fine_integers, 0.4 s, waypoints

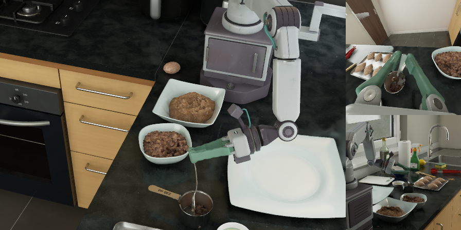R 530 -12 155, 40 -88 -25, -85 -25 -47, 11. Camera 1384 156 986, -75 -20 -64, -27 96 2
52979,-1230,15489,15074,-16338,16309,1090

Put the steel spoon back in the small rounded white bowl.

54393,-3832,18794,17674,-16363,13986,41
